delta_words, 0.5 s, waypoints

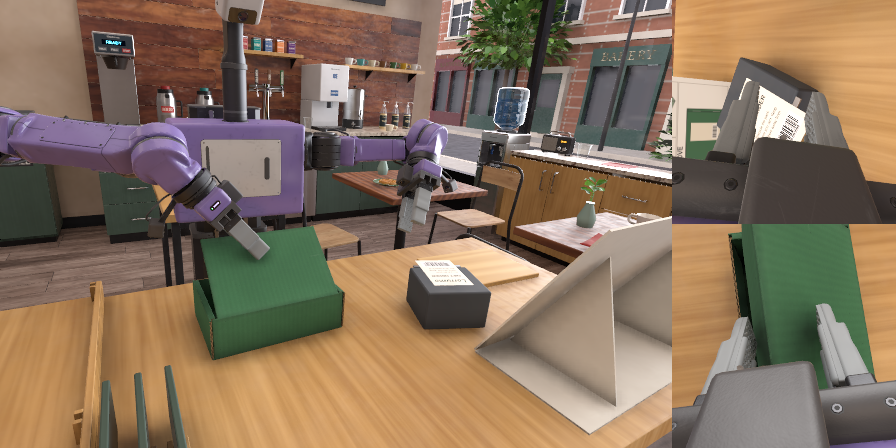R -131 260 646, 62 76 21, 47 -14 -87, 52. L 165 242 767, -21 72 -66, -33 58 74, 40. Base. Camera 401, 2 31 95, 100 -5 0

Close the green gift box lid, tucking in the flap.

R left 10 down 35 away 16 tipnear 7 tipright 4 close 2 L right 48 down 45 away 37 tipnear 8 ccw 2 tipright 23 B500500500
